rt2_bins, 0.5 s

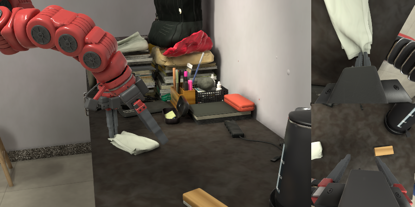R 557 -438 155, 50 7 -86, 14 -99 0, 79. L 478 -42 16, 0 0 -100, -92 -39 0, 3. Camera 415 -1273 474, 16 95 -28, 98 -18 -5

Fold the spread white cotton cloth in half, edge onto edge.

0 128 128 128 128 128 128 2 143 100 189 128 129 128 249
